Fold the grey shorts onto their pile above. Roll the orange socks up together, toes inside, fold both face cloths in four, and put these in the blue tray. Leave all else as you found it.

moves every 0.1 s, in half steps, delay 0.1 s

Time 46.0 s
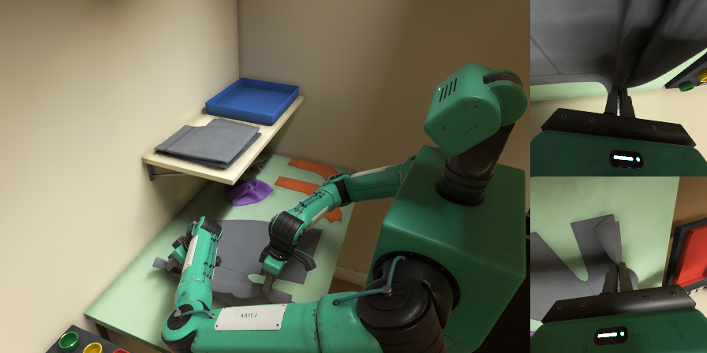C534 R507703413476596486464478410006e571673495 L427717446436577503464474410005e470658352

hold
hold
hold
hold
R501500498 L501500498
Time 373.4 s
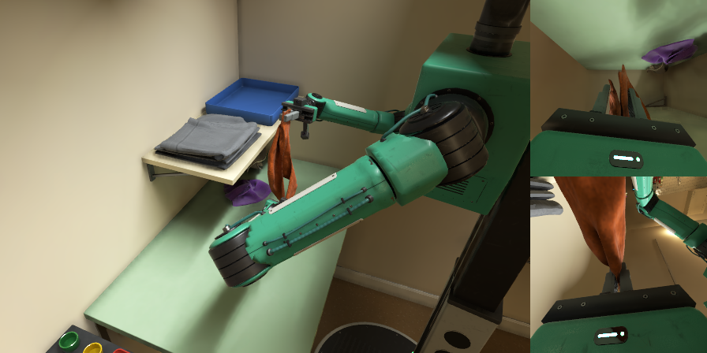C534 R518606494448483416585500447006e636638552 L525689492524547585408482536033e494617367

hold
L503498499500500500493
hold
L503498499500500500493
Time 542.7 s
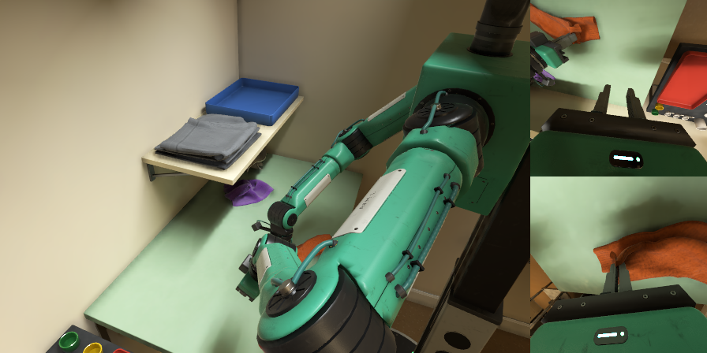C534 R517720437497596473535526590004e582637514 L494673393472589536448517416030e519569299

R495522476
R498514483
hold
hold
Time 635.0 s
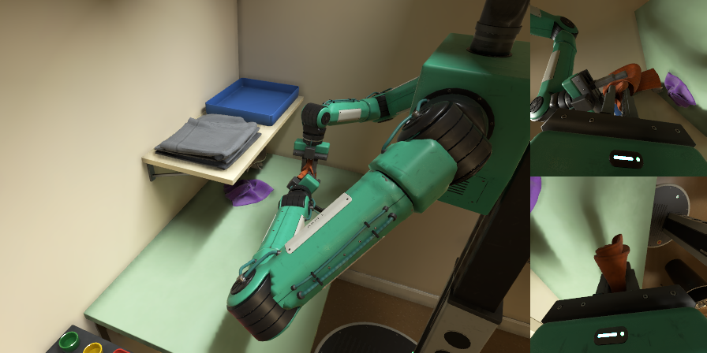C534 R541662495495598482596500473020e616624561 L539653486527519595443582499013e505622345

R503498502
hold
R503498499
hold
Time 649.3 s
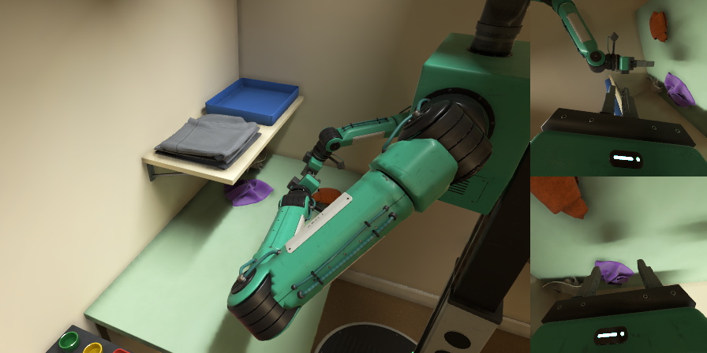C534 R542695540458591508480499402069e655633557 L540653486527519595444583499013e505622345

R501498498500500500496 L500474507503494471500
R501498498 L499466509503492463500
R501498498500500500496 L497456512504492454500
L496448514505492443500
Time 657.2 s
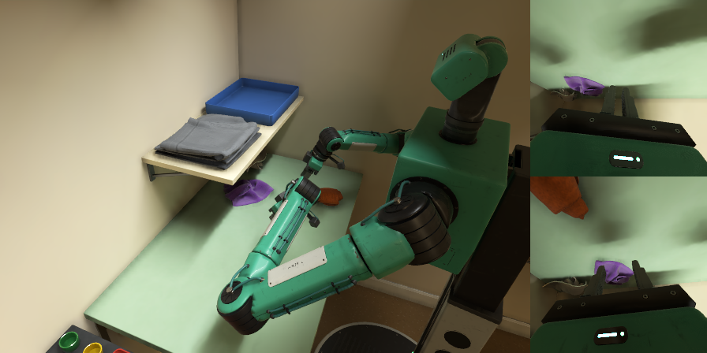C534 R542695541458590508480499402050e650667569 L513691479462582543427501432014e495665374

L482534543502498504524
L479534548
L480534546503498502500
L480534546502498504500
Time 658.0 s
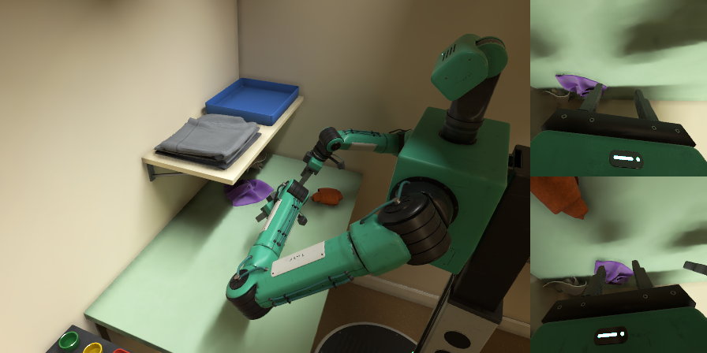C534 R542695541458590508480499402050e650667569 L504705498456579543429500429060e498671387

L477526549503498502500
L475524548502498504500
L474524550502498504500
L474524550e509498544
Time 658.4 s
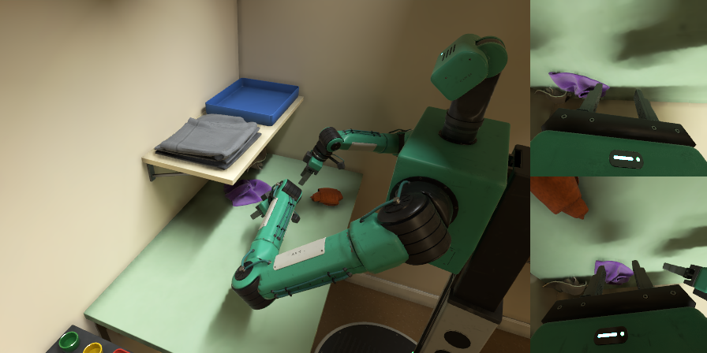C534 R542695541458590508480499402050e650667569 L499711510454577544431500428060e501672395

L472522549500498500500e507494548
L471520550e509494549
L471520550501498498500e513496549
L469518549501498498500e513492549
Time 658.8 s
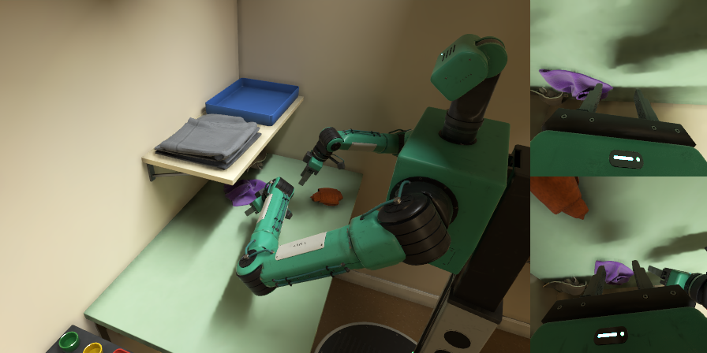C534 R542695541458590508480499402050e650667569 L493717521453577543432499427060e503672405

L469518549
L469516549498498499500
L469516549
L468514548
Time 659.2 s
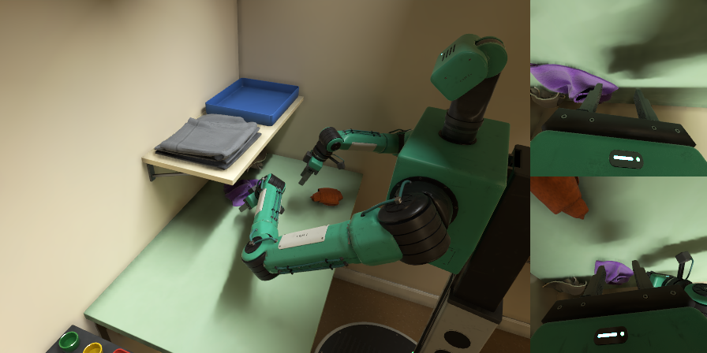C534 R542695541458590508480499402050e650667569 L486721532454578542433500426060e506670416

L469512547500498500500
L475506536
L484504523
L492500509
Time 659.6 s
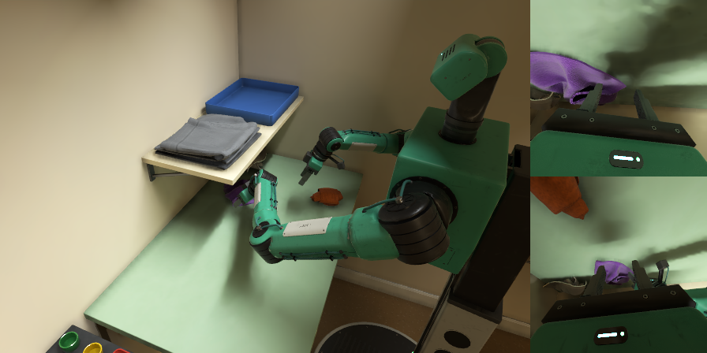C534 R542695541458590508480499402050e650667569 L479724542453579541434499425060e511667427

hold
hold
hold
L498504499
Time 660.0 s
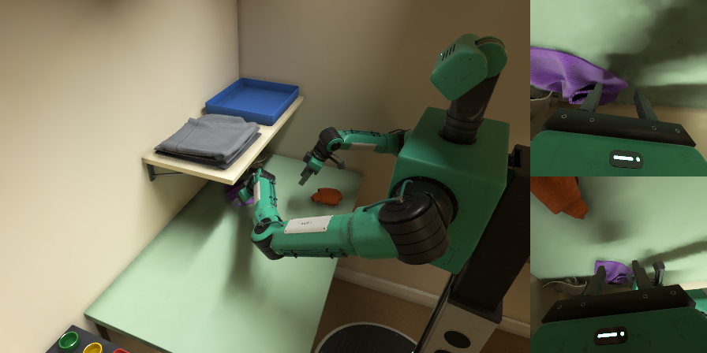C534 R542695541458590508480499402050e650667569 L478725544453578541434499425060e512667429

L496510502
L493516505
L491520508
L486522508
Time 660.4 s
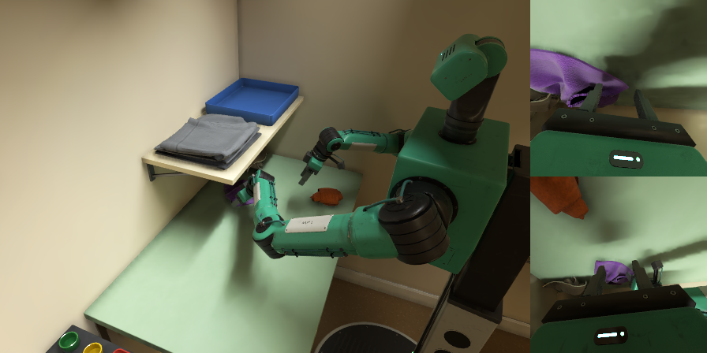C534 R542695541458590508480499402050e650667569 L477727545453578541434499425060e513667431

L487518511
L488510509
L491506504
hold
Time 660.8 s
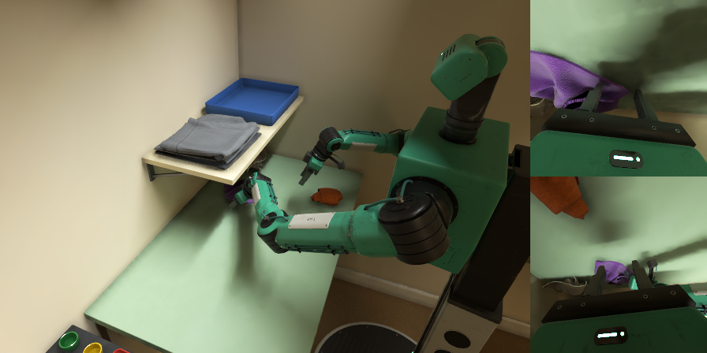C534 R543695541458590508480499402050e650667569 L474731548453578541433500425060e516666435

L498506496
hold
hold
L499506495498498499496
hold
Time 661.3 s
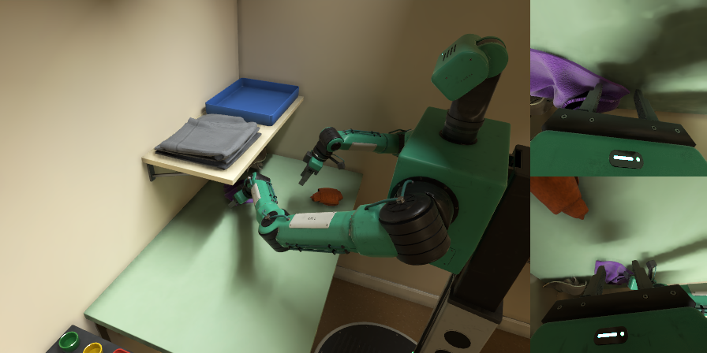C534 R543695541458590508480499402050e650667569 L474731548454578542433500425060e516666436

hold
L499506495497500501496
hold
L497506494497500501496
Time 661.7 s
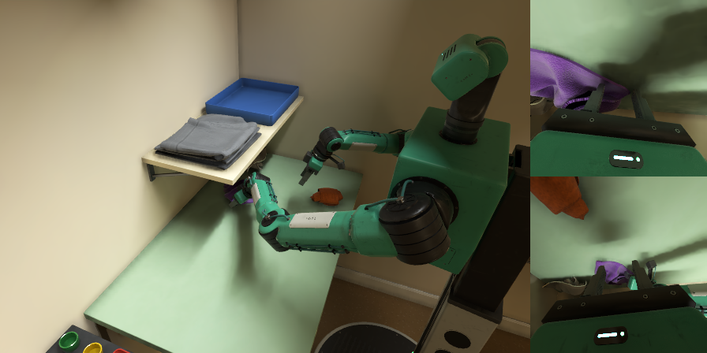C534 R543695541458590508480499402050e650667569 L474731548454578542433501425052e516666436

hold
L497506494499498502496
hold
L498506492497500501496
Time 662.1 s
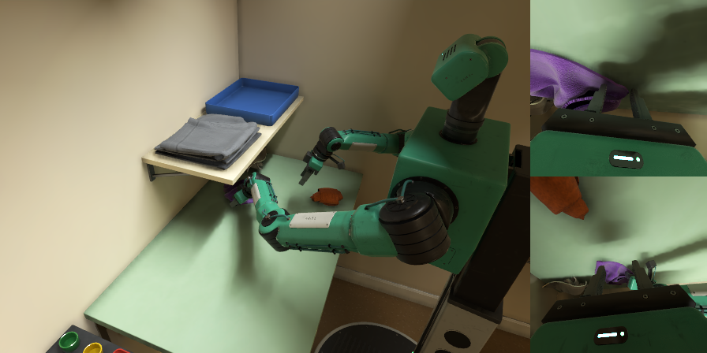C534 R543695541458590508480499402050e650667569 L474731548454578542433501425044e517666436

hold
L498506492497498501496
hold
L500506493498500499496
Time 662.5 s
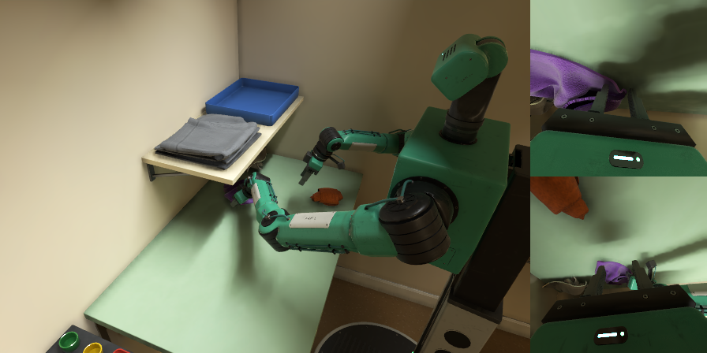C534 R543695541458590508480499402050e650667569 L474731548453578542434500425037e516666436

hold
L499506495497500501496
hold
L498506492498498499496
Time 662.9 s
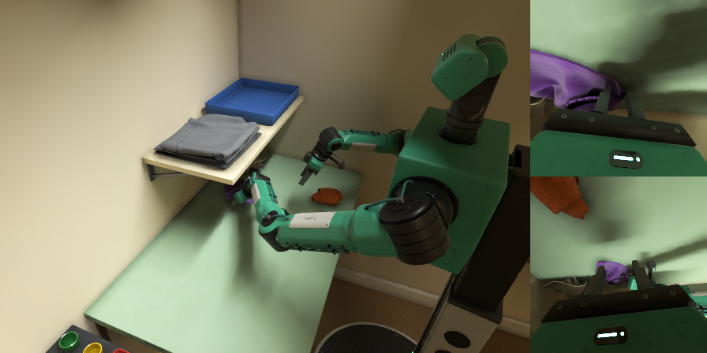C534 R543695541458590508480499402050e650667569 L474731548454578542433500426029e517666436

L498506492498498499500
L498506492497500501496
L500506493497500501500
L500506493498498499496
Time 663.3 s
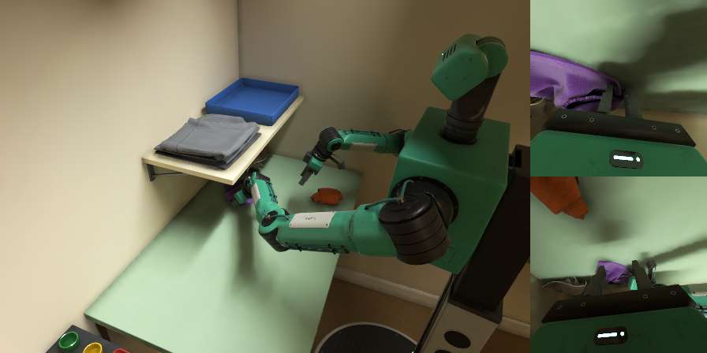C534 R543695541458590508480499402050e650667569 L474731548454578542433500426022e517666436

hold
L498506492498500499496
Le500494507
L497506494497500501496
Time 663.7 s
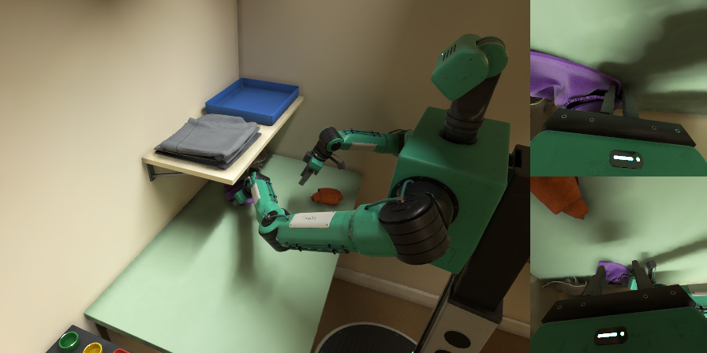C534 R543695541458590508480499402050e650667569 L474731548454578542433501426014e517666436

hold
L500506493500498500497
L500508493500498500500
L500508493498500499497
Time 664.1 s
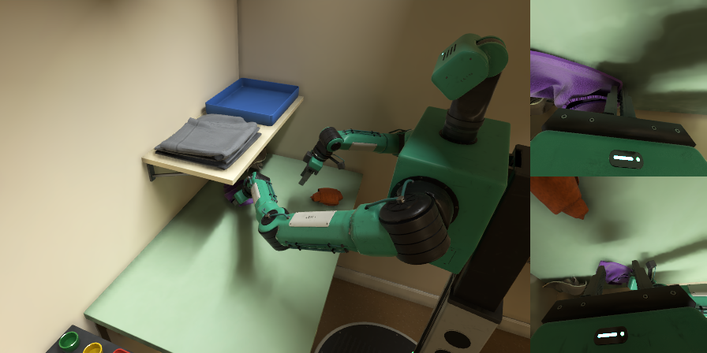C534 R543695541458590508480499402050e650667569 L474731548454578542434501425006e516665436

hold
hold
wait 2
L500506493497498501506
hold
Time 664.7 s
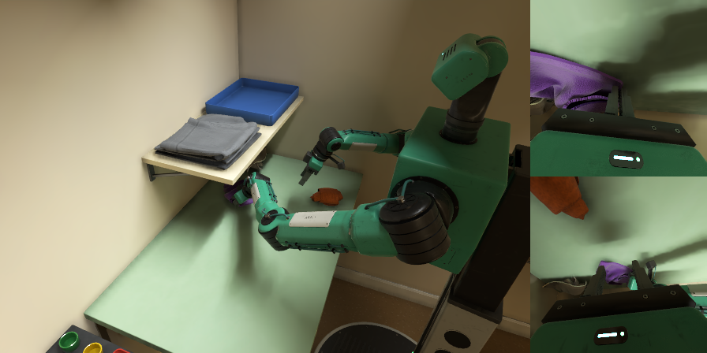C534 R543695541458590508480499402050e650667569 L474731548454578542433501425004e516665436

hold
hold
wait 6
L503500488498500499492
L508492482
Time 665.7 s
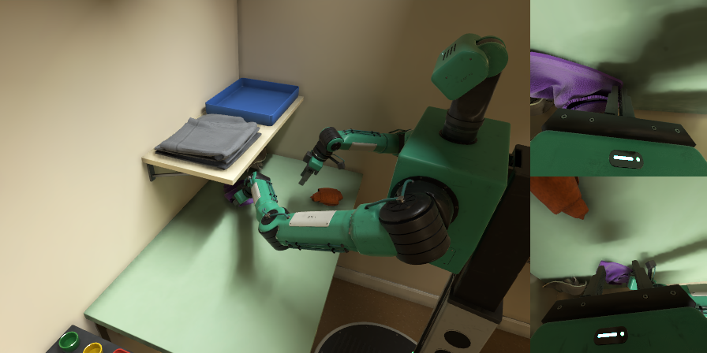C534 R543695541458590508480499402050e650667569 L474730548453578541434500425004e516665436

L513480473
L520470465
L521472459
L523480456500498500500
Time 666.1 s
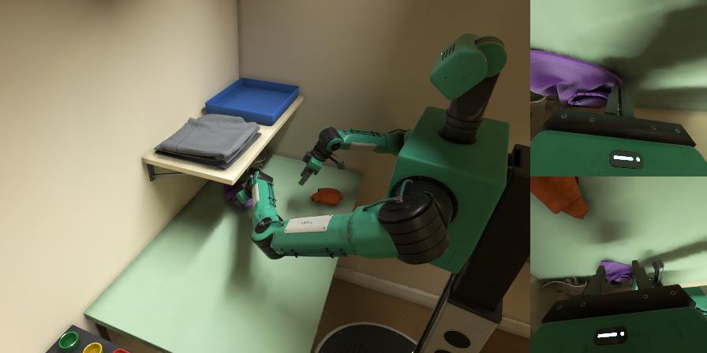C534 R542695541458590508480499402050e650667569 L477726543454579541434500425003e512667430

L521486455500496500500e480510459
L520488454500496500500e482508460
L520490454500496500500e484508461
L521490452500496500500
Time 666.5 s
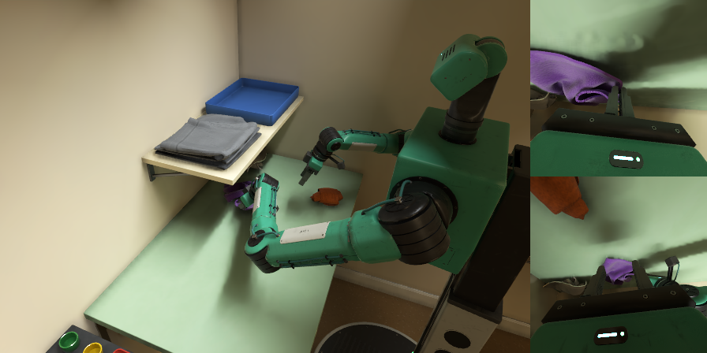C534 R542695541458590508480499402050e650667569 L481724533453579540435500424003e508669420

L519492451500496500500
L516492452500496500500
L518494453500496500500
L518492453500496500500
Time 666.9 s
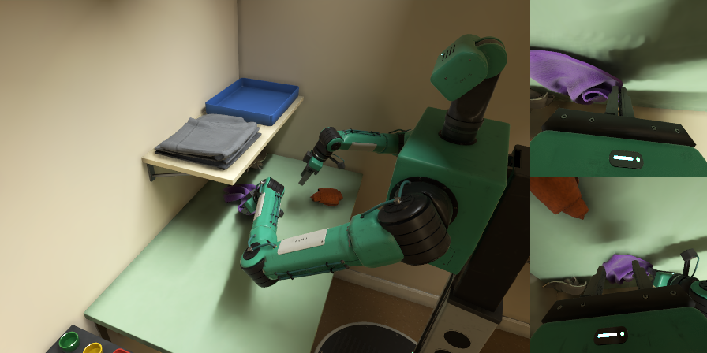C534 R542695541458590508480499402050e650667569 L485722523452578539438500422003e505672410

L519494451
L519494451500496500500
L518492453500496500500
L518492453498496499500e493500468
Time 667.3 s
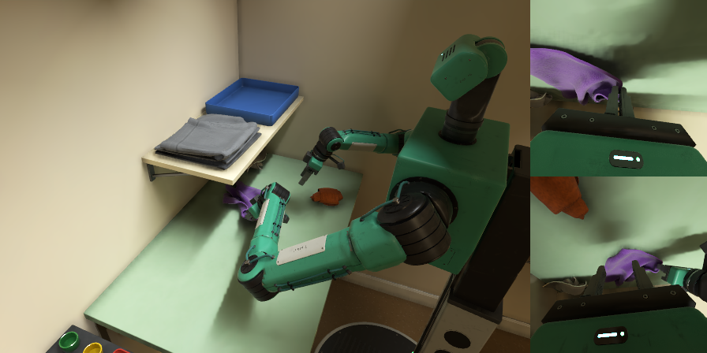C534 R542695541458590508480499402050e650667569 L489721514451578538440500420003e504674401

L518492453498496499500e491498467
L518492453
L519494451498496499500
L519492451
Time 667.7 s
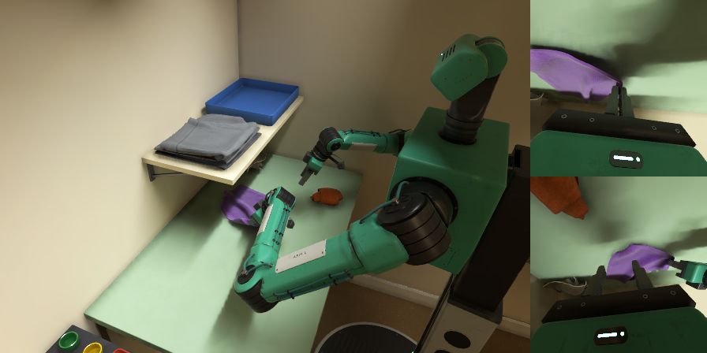C534 R542695541458590508480499402050e650667569 L493720504450579536441500419003e502675394

L518492453498496499500
L518492453498496499500
L518492453498496499500
L518494453499496497500
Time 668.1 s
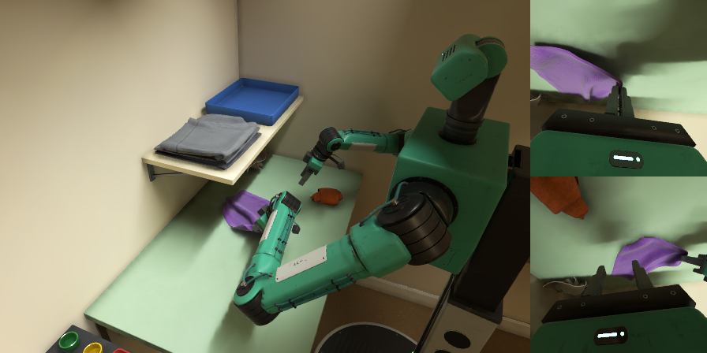C534 R542695541458590508480499402050e650667569 L497718494450580534443500418003e502676386

L518494453e497496466
L517492450498496499500
L517492450498496499500
L518494453
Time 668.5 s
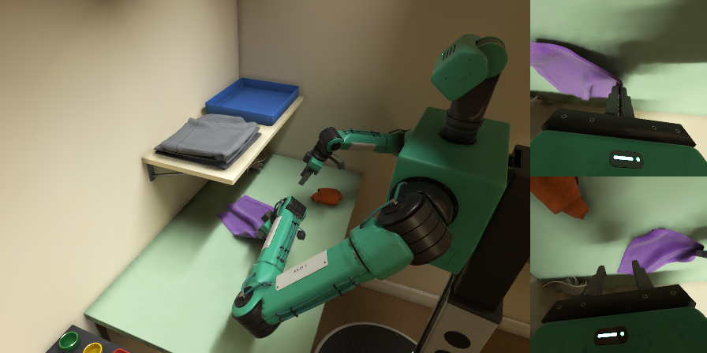C534 R542695541458590508480499402050e650667569 L500717484451581532445500416003e502676378

L518494453498496499500
L517494454
L514496464
L510496475498498499500
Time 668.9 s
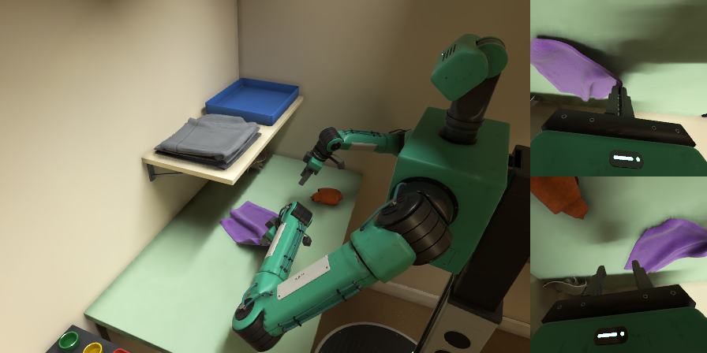C534 R542695541458590508480499402050e650667569 L504716475451581531447500415003e503676370

L505498487
hold
hold
hold
hold
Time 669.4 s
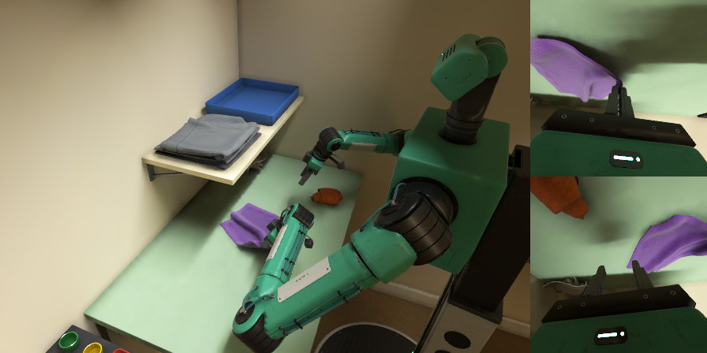C534 R542695541458590508480499402050e650667569 L505716472451582530447499415003e503676368

hold
R497502494503492499500 L506498494
R491506488505486496500 L510498487500502500500
R482508483507478492500 L515500481500506500500e497492482
R476510477508472491500 L517500478500508500500e497492477
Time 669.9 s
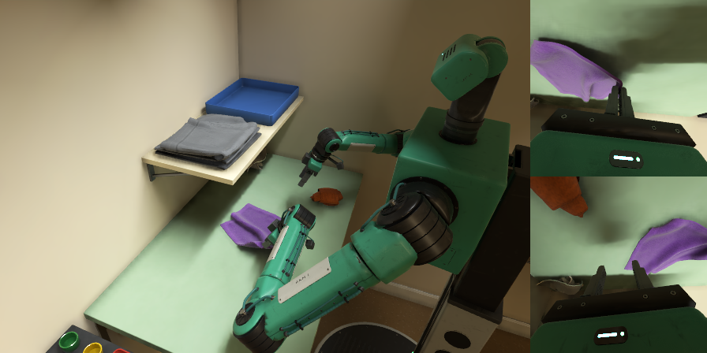C534 R541696539460591507487502401050e648667569 L506716471451582531446499416003e503676367

R476514474508468491500 L518502476500508500500e499494474
R476514474508468491500 L520502477501508498500e501496475
R475514476508468491500 L520500477500508500500e501494475
R474514473508468491500 L520500477500508500500e501494478
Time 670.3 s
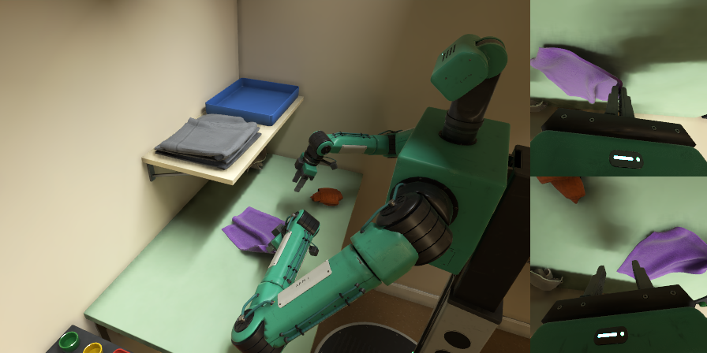C534 R535700534465594504510508401050e640668568 L510716467454582534441500419003e503675362

R472514472509468492500 L519502479500508500500
R472514472510468490500 L519502479500508500500
R472516472509468489500 L519500479500508500500
R472516472508468491500 L519500479500508500500
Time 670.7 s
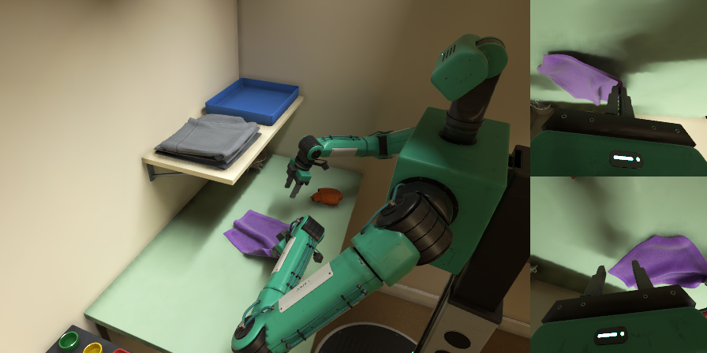C534 R529703529471596503534513407050e629668567 L514717462456582537436500423003e504674357

R473516471508468493500 L518500480500508500500
R471514470509468496500 L520500481500508500500
R471514470511468497500 L520500481498508499500
R471516470510466499500 L518502480498508499500
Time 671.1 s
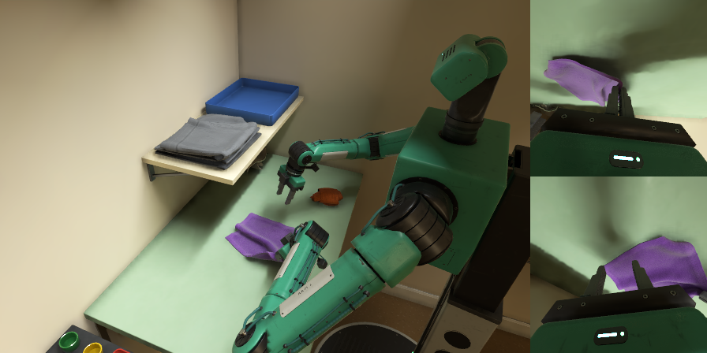C534 R523707523475597502556516419050e619668564 L518717458458582539432500427003e504673352

R470516469510466499500 L517500482498510499500
R470518469510468499500 L517500482498510499500
R469516466510468499500 L519500483498508499500e497490485
R469516466510468499500 L519502483500508500500e497488485
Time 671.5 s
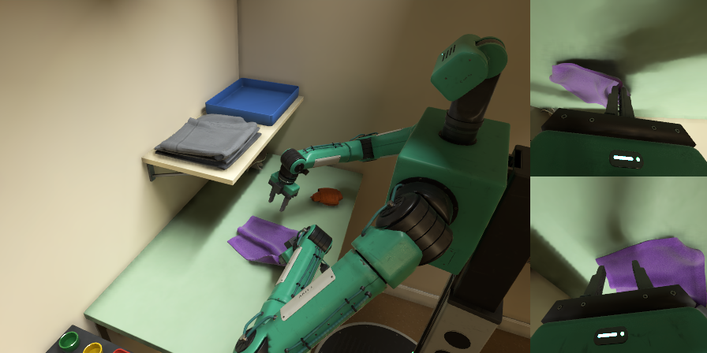C534 R516711516476597504574521436050e610668561 L521718454461583540427499431003e505671348

R468516468510468499500 L517502482500508500500
R468516468510468499500 L516500484498508499500
R469518466510470499500 L518500485499508497500
R470516469510472499500 L517500487499508497500
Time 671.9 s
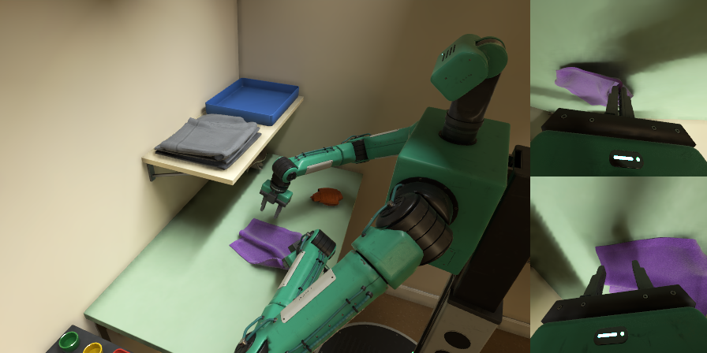C534 R509715509476597505587523457050e601667557 L524718451464583542424500435003e505669344

R477512475507478500500 L511500488
R487506483504484500500 L508500493500504500500
R495502493
L504498500
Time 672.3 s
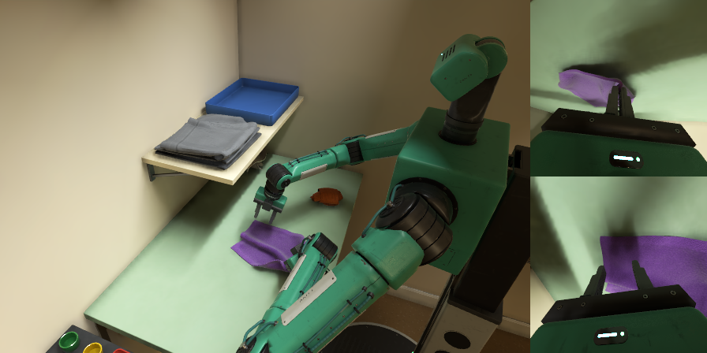C534 R504718505476597507593525472050e595667553 L526719449466584543422500438003e505668342

R502498501500500500500
R502498501
hold
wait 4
R496498491495496501510
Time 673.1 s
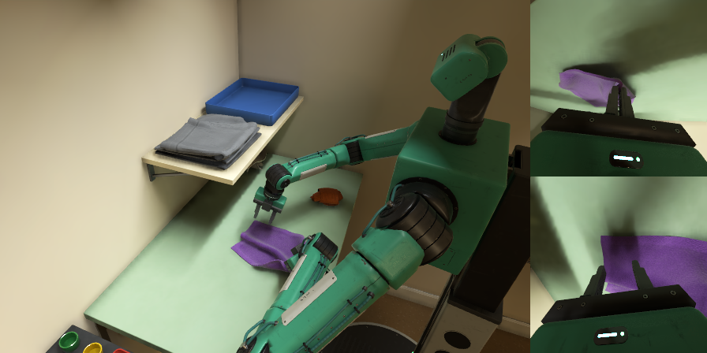C534 R504718505476597506593525472050e595667553 L526718449466584543422500438003e505668342

R490498481490492501500
R482500471485488503500
R474500464478484506500
R472500461475482507500
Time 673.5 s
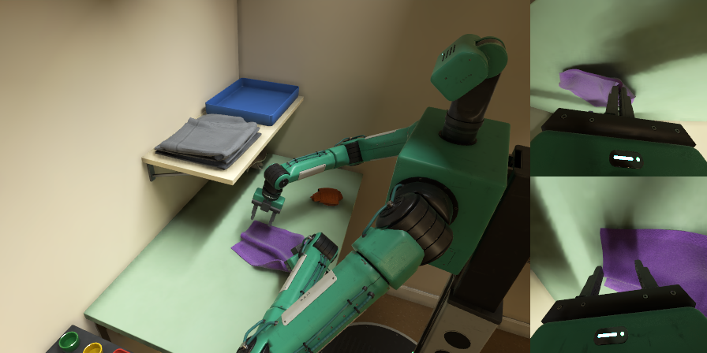C534 R501718501475597499594524476060e594667552 L526718449466584543422500438003e505668342

R472502461475480507500
R471504462475480507500
R470504464476482505500
R470504464479482500500
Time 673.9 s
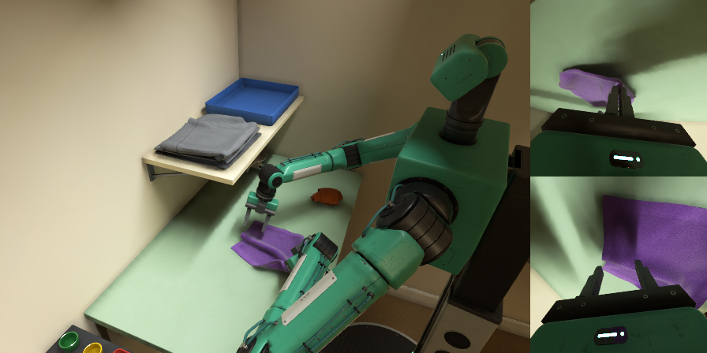C534 R495719493473594478596524485060e592670549 L526718449466584543422500438003e505668342

R469506466484484495500
R469510470490488490500
R469514473497490485500
R471518474498490483500
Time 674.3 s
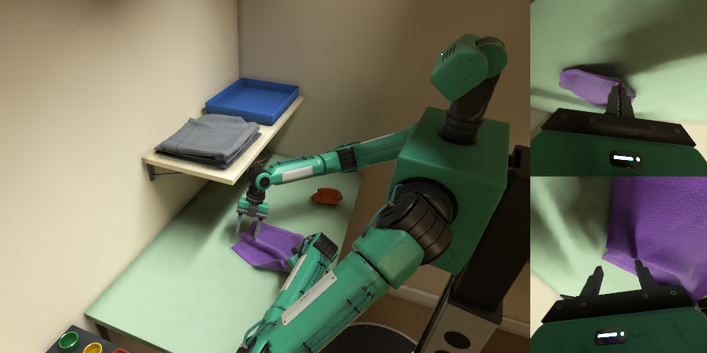C534 R488721486480591464598519493060e585670542 L526718449466584543422500438003e505668342

R472520477500490484500
R479514484500494488500
R487508490501496491500
R495502497
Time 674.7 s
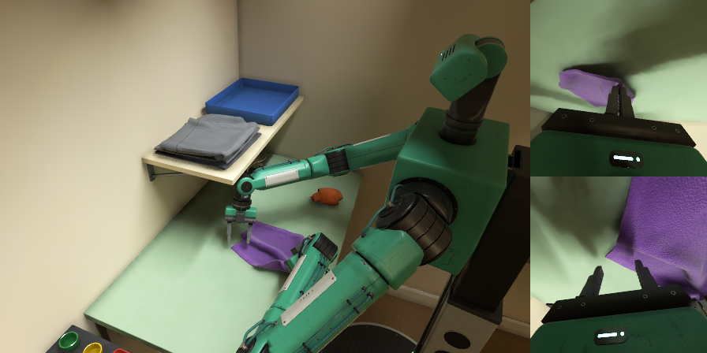C534 R481725481493592462600507500060e574667531 L526719449466584543422500438003e505668342

hold
hold
hold
hold
hold
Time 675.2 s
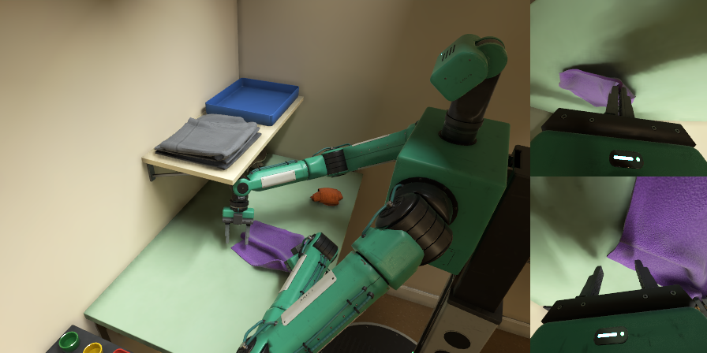C534 R480725480495593462600506501060e572666529 L526718449466584543422500438003e505668342

R503500502
hold
R503498502
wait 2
R502502501
R502506501500500496500
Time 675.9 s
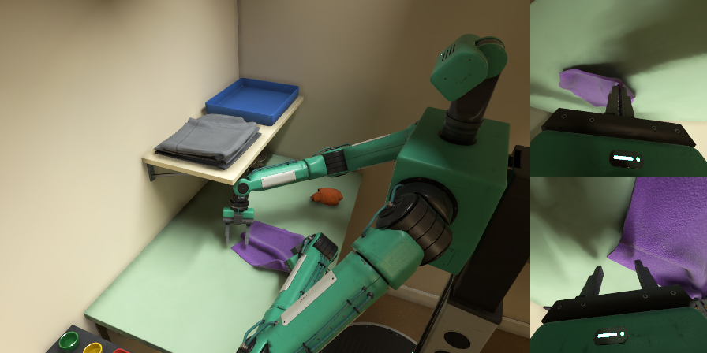C534 R481726481495593462600506501060e572666529 L526718449466584543422500438003e505668342

R500512500500500493500
R499514497501500491500
R501518498501500491500
R500516500501500491500
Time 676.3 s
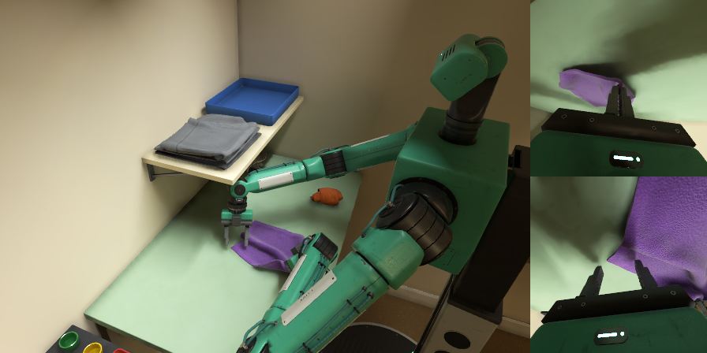C534 R480728480499593463600501500060e570665526 L526718449466584543422500438003e505668342

R502512501500500493500
R502506501
hold
R502498501500500500500
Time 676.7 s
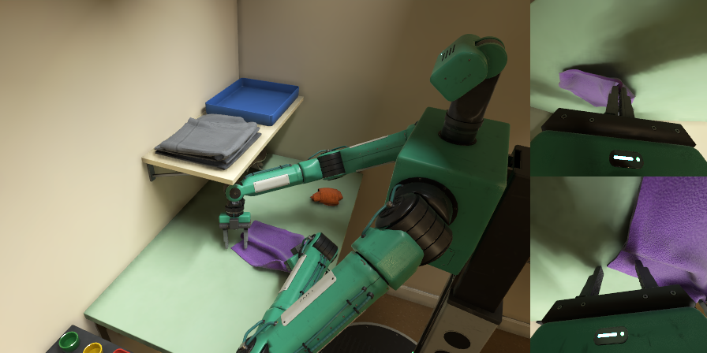C534 R480731480504593462600496501060e567664522 L526719449466584543422500438003e505668342

hold
hold
R503498499500500500496
hold
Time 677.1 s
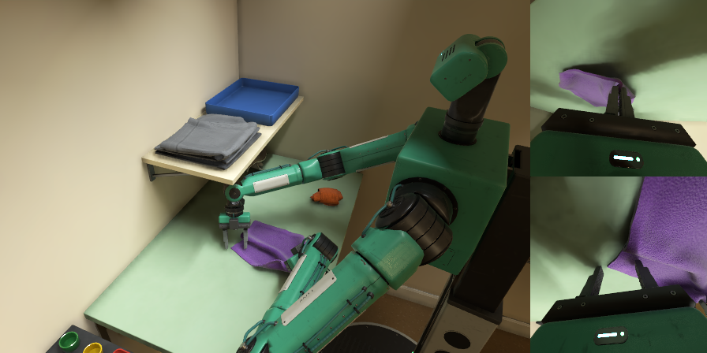C534 R480732480504593462600495501060e567664522 L526718449466584543422500438003e505668342

hold
R503498502500500500496
hold
R502498501500500500496
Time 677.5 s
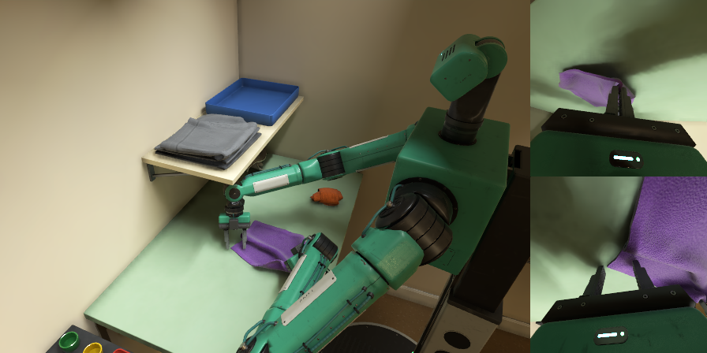C534 R480732480505593462600495501052e567664522 L526718449466584543422500438003e505668342

hold
R503496499500500500496
hold
R504498500500500500496
